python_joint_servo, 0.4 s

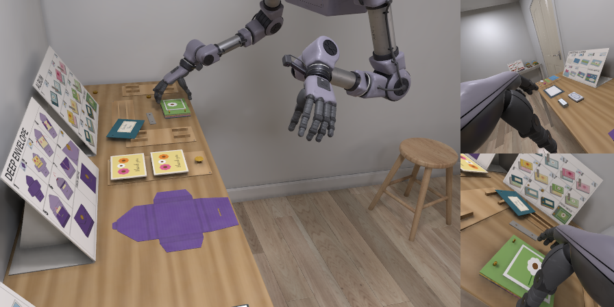R joints -25 31 99 21 -36 20, 351 -439 47, 2 7 -100, 99 -15 1, 96, tips 15 -19 119, 27 112 120, 5 114 121, -17 114 118, -43 118 90. L joints -27 6 138 -43 -74 78, 329 401 300, 45 18 -87, -30 -89 -34, 96, tips 15 12 123, 26 -105 124, 5 -106 125, -16 -106 122, -40 -102 103. Torso joints 683. Base. Camera 875 1129 752, -39 -77 -50, -90 44 3
right.servo_j([-0.429, 0.541, 1.728, 0.366, -0.624, 0.344])
right.gripper.move(0.096)
right.move_thumb(0.015, -0.019, 0.119)
right.move_index(0.027, 0.112, 0.120)
right.move_middle(0.005, 0.114, 0.121)
right.move_ring(-0.017, 0.114, 0.118)
right.move_little(-0.043, 0.118, 0.090)
left.servo_j([-0.472, 0.101, 2.402, -0.754, -1.284, 1.359])
left.gripper.move(0.096)
left.move_thumb(0.015, 0.012, 0.123)
left.move_index(0.026, -0.105, 0.124)
left.move_middle(0.005, -0.106, 0.125)
left.move_ring(-0.016, -0.106, 0.122)
left.move_little(-0.040, -0.102, 0.103)
torso.move(0.683)
base.move(0.000, 0.000, 0.000)

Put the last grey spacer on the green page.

right.servo_j([-0.474, 0.607, 1.823, 0.356, -0.666, 0.434])
right.move_little(-0.042, 0.114, 0.094)
left.servo_j([-0.472, 0.102, 2.402, -0.754, -1.285, 1.360])
